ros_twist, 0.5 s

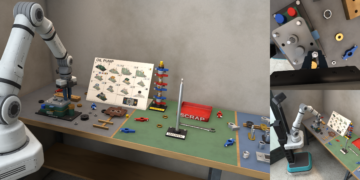R 465 292 897, 0 1 -100, 99 16 0, 17. Base. Camera -112 -967 1459, 62 70 -35, 76 -65 3

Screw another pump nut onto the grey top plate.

twist: {linear: {x: 0.000, y: 0.001, z: 0.000}, angular: {x: 0.00, y: 0.00, z: 0.00}}
gripper: {position: 0.028}
cmd_vel: {linear: {x: 0.000, y: 0.000}, angular: {z: 0.000}}
